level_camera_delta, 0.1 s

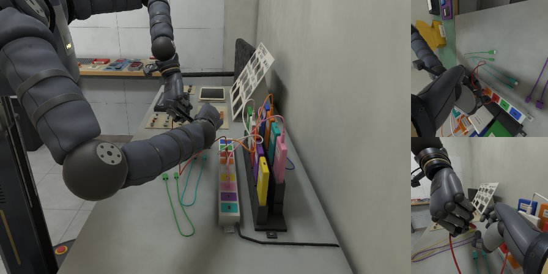R -27 380 887, -35 60 72, 57 -47 67, 13, tips 17 27 106, 18 66 107, 7 44 66, -10 43 58, -22 41 53. L -47 370 896, 63 77 6, 33 -35 88, 0, tips 18 -38 106, 19 -53 109, 7 -45 63, -10 -42 56, -22 -42 51. Base. Camera 1265, 0 44 90, 100 -1 0

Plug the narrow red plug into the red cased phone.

R520485472499500499525t497483511i497519513m499500506r500498505l501499504 L521485483498496501500t504476483i506524480m500500500r500500500l501500500 B500500500
